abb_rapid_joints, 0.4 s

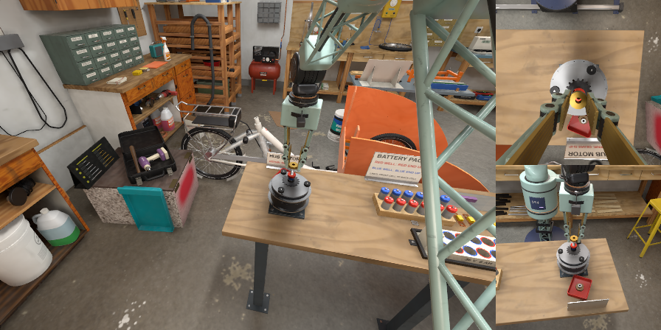R joints -24 35 94 0 52 -157, 760 325 227, -1 -1 -100, -3 100 -1, 32. Torso joints 148. Base. Camera 61 242 732, 74 29 -60, 36 -93 0
MoveAbsJ [-24.0,34.6,94.2,-0.2,51.7,-157.3], vmax, fine, tool0;
g_MoveTo 31.9;
Set_torso [148.2];
Set_base [0.0,0.0,0.0];

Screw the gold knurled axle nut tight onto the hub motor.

MoveAbsJ [-24.0,34.8,94.6,0.0,50.5,-165.4], vmax, fine, tool0;
g_MoveTo 0.2;
Set_base [0.1,0.1,0.0];
